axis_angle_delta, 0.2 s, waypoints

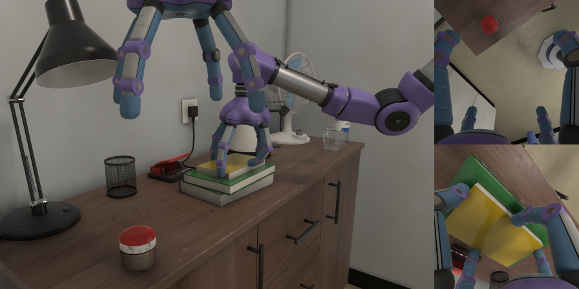R 612 -424 85, 3 2 -100, 62 79 3, 171, tips 0 -93 179, 26 -1 169, 0 98 181, -97 -1 182. L 737 -15 301, 0 0 -100, -44 -90 0, 195, tips 0 110 179, 110 0 179, 0 -110 179, -110 0 179. Camera 695 457 343, -1 -97 -23, -100 1 0

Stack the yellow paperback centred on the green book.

right position: 0.0 0.0 0.0; rotation: 0.70 -0.64 0.31 0.1; gripper: 16.2; thumb: 0.0 -0.1 0.0; index: 0.1 0.0 0.0; middle: 0.0 0.1 0.0; ring: -0.1 0.0 0.0
